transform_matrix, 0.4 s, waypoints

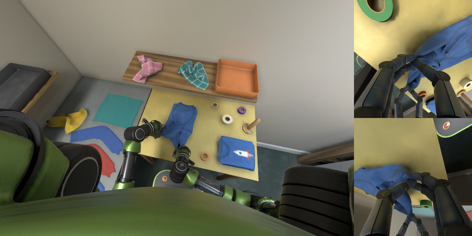R 293 27 50, 34 24 -91, -84 50 -19, 0, tips 0 -1 141, 12 6 145, -12 4 143. L 377 149 103, 19 -15 -97, 76 -60 24, 0, tips 0 8 146, 12 -5 147, -12 -6 147. Base. Camera 94 8 876, 45 6 -89, 13 -99 0
right matrix: -0.410 -0.844 0.345 0.293 -0.830 0.502 0.243 0.027 -0.378 -0.186 -0.907 0.050; gripper: 0.000; thumb: 0.000 -0.001 0.141; index: 0.012 0.006 0.145; middle: -0.012 0.004 0.143
left matrix: 0.616 0.764 0.191 0.377 0.788 -0.599 -0.146 0.149 0.003 0.240 -0.971 0.103; gripper: 0.000; thumb: 0.000 0.008 0.146; index: 0.012 -0.005 0.147; middle: -0.012 -0.006 0.147
base: 0.000 0.000 0.000

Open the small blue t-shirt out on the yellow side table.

right thumb: 0.000 0.010 0.134; index: 0.012 -0.007 0.138; middle: -0.012 -0.006 0.139
left matrix: 0.616 0.768 0.173 0.366 0.787 -0.601 -0.135 0.153 0.000 0.220 -0.976 0.072; thumb: 0.000 -0.017 0.132; index: 0.012 0.016 0.137; middle: -0.012 0.013 0.137
